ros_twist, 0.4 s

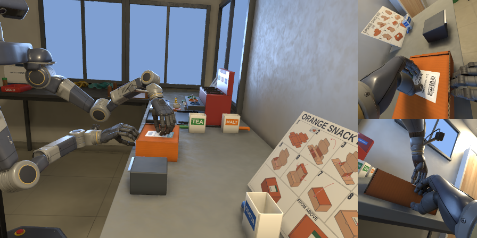R 523 100 825, 87 12 -47, 49 -15 86, 29, tips 15 24 125, 20 68 125, 4 68 125, -13 70 122, -28 72 109. L 630 83 874, 2 -2 -100, -57 82 -3, 30, tips 10 -24 124, 21 -69 125, 4 -70 125, -12 -71 122, -28 -73 109. Base. Camera 698 -956 1204, 1 97 -25, 100 1 6

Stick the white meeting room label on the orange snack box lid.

right_twist: {linear: {x: 0.000, y: 0.000, z: 0.000}, angular: {x: 0.00, y: 0.00, z: 0.00}}
right_gripper: {position: 0.032}
right_thumb: {thumb_x: 0.000, thumb_y: 0.000, thumb_z: 0.000}
right_index: {index_x: 0.000, index_y: 0.000, index_z: 0.000}
right_middle: {middle_x: 0.001, middle_y: 0.002, middle_z: 0.003}
right_ring: {ring_x: 0.000, ring_y: 0.000, ring_z: 0.000}
right_little: {little_x: 0.000, little_y: 0.000, little_z: 0.000}
left_twist: {linear: {x: -0.074, y: -0.003, z: -0.003}, angular: {x: 0.01, y: 0.00, z: -0.02}}
left_gripper: {position: 0.034}
left_thumb: {thumb_x: 0.013, thumb_y: 0.003, thumb_z: -0.002}
left_index: {index_x: 0.000, index_y: 0.000, index_z: 0.000}
left_middle: {middle_x: 0.000, middle_y: 0.000, middle_z: 0.000}
left_ring: {ring_x: 0.000, ring_y: 0.000, ring_z: 0.000}
left_little: {little_x: 0.000, little_y: 0.000, little_z: 0.000}
cmd_vel: {linear: {x: 0.000, y: 0.000}, angular: {z: 0.000}}
